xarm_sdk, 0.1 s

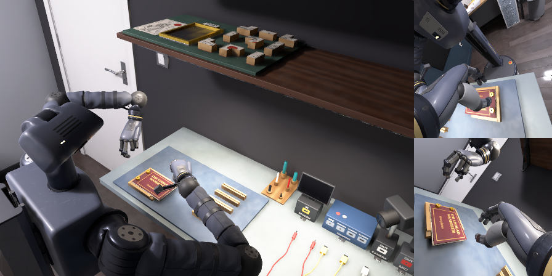R 481 66 140, 28 46 -84, 43 72 54, 30, tips 15 24 124, 24 69 126, 6 69 125, -10 40 66, -22 39 59. L 422 295 170, 1 0 -100, 87 49 0, 40, tips 15 -19 124, 24 -75 125, 6 -74 125, -10 -40 66, -21 -39 60. Base. Camera -145 -678 1002, 60 56 -57, 69 -72 3
right.set_servo_cartesian([481.4, 66.4, 140.3, 147.1, 0.2, 148.7])
right.set_gripper_position(268)
right.move_thumb(14.7, 23.9, 124.5)
right.move_index(23.5, 69.1, 125.5)
right.move_middle(6.4, 69.1, 125.3)
right.move_ring(-9.7, 40.2, 66.3)
right.move_little(-21.6, 39.2, 59.3)
left.set_servo_cartesian([422.3, 294.9, 170.0, 179.8, 0.4, 119.1])
left.set_gripper_position(353)
left.move_thumb(14.8, -19.4, 124.0)
left.move_index(23.7, -74.6, 125.3)
left.move_middle(6.1, -73.9, 124.9)
left.move_ring(-9.8, -40.1, 65.7)
left.move_little(-21.4, -38.9, 59.7)
base.move(0.0, 0.0, 0.0)

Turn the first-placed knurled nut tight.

right.set_servo_cartesian([481.7, 66.5, 140.3, 147.1, 0.2, 148.7])
right.set_gripper_position(267)
right.move_thumb(14.9, 23.4, 124.7)
right.move_middle(6.4, 69.2, 125.2)
right.move_ring(-10.2, 40.2, 66.1)
right.move_little(-21.3, 38.5, 59.3)
left.set_servo_cartesian([415.9, 299.5, 179.3, 180.1, 0.1, 124.0])
left.set_gripper_position(354)
left.move_thumb(14.9, -19.3, 124.1)
left.move_index(23.7, -74.7, 125.1)
left.move_middle(6.0, -74.1, 124.7)
left.move_ring(-9.8, -40.1, 65.6)
left.move_little(-20.9, -39.0, 59.1)
base.move(-0.2, 0.0, 0.0)
